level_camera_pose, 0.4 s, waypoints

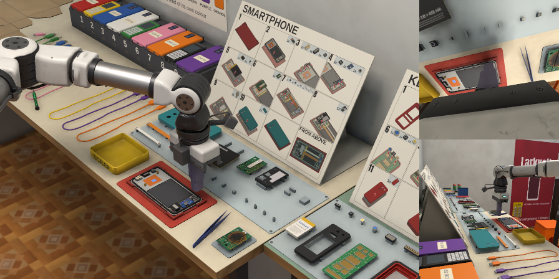R -70 909 1181, 0 100 -1, 63 0 -77, 0. Camera 949, -3 56 83, 100 5 0
R483727545500600499563500423000

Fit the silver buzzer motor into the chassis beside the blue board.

R480730544501600501540501409016
